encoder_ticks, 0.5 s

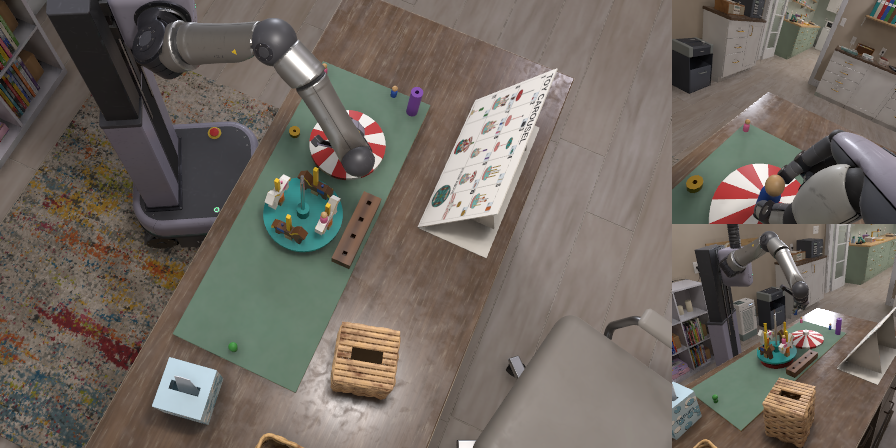R joints 123 14 -36 79 -124 90 70, 435 -291 226, -41 27 -87, 53 85 1, 7, tips 13 24 105, 13 49 106, 6 38 53, -8 36 47. Torso joints 817. Base. Camera 318 -1050 1671, 6 35 -93, 100 -9 4
3445,2208,1637,2947,638,3074,2841,7,13,24,105,13,49,106,6,38,53,-8,36,47,817,0,0,2048

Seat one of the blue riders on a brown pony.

3289,2345,1647,2759,572,3130,2751,0,14,36,101,15,37,101,6,38,53,-8,36,47,817,0,0,2048
